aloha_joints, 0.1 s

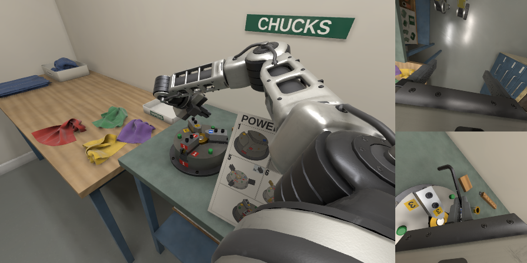R joints 102 60 -122 80 -119 101 58, 429 -564 1017, -24 -72 -65, -51 -47 71, 5. L joints 154 38 -118 95 138 -102 50, 357 188 1307, 0 0 -100, 0 100 0, 110. Torso joints 470. Base. Head -53 36. Camera 93 -70 1359, 49 -65 -58, -79 -61 0
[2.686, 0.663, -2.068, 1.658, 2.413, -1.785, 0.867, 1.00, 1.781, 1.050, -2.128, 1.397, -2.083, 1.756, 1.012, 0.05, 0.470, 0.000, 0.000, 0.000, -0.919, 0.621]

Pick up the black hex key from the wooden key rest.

[2.686, 0.662, -2.067, 1.658, 2.414, -1.786, 0.868, 1.00, 1.785, 0.943, -2.167, 1.422, -2.054, 1.947, 0.879, 0.00, 0.470, 0.000, 0.000, 0.000, -0.918, 0.620]
